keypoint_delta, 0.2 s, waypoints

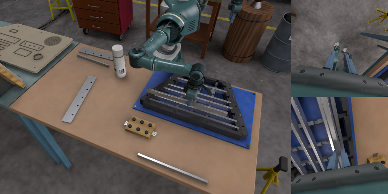R 231 821 678, 0 100 -2, -39 -2 -92, 12. L 603 727 1355, 0 100 1, -9 1 -100, 28. Base. Camera 936, 0 75 66, 100 0 0

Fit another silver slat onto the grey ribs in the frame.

R541504524497500491506500513 L500500500 B500500500
